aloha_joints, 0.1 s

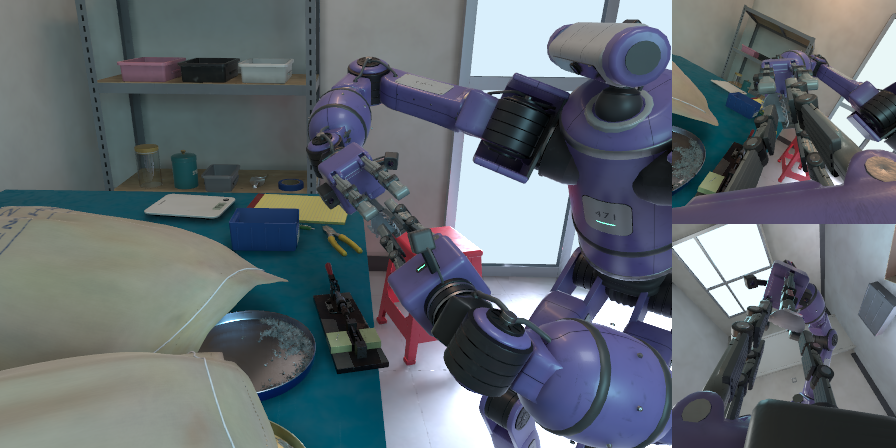R joints 145 116 -124 125 17 34 -173, 541 -159 260, 38 92 -11, -50 10 -86, 44. L joints 85 34 -26 81 -39 76 -32, 568 -120 252, -47 -87 14, -65 45 62, 18. Torso joints 271. Camera 1102 302 528, -65 -66 -37, -72 70 1
[1.476, 0.598, -0.449, 1.405, -0.679, 1.332, -0.552, 0.14, 2.535, 2.030, -2.159, 2.184, 0.288, 0.589, -3.012, 0.34, 0.271]

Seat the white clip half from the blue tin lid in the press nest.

[1.477, 0.591, -0.454, 1.414, -0.685, 1.317, -0.548, 0.14, 2.535, 2.030, -2.159, 2.184, 0.288, 0.589, -3.013, 0.33, 0.271]
